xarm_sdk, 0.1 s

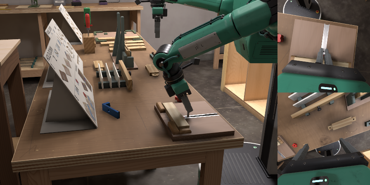R 533 -1 236, 0 0 -100, 0 -100 0, 110. L 432 463 54, -42 -9 -90, -18 98 -1, 6. Base. Camera 578 1480 503, 3 -93 -36, -100 -3 -1
right.set_servo_cartesian([533.0, -0.7, 235.9, 179.9, 0.0, 0.0])
right.set_gripper_position(850)
left.set_servo_cartesian([431.8, 462.7, 53.5, -179.2, -25.3, -169.9])
left.set_gripper_position(50)
base.move(0.0, 0.0, 0.0)

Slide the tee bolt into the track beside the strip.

right.set_servo_cartesian([534.0, -0.5, 235.4, 179.9, 0.1, 0.0])
left.set_servo_cartesian([432.3, 462.4, 53.1, -178.7, -24.9, -170.2])
left.set_gripper_position(197)
base.move(-0.1, -0.2, 0.0)
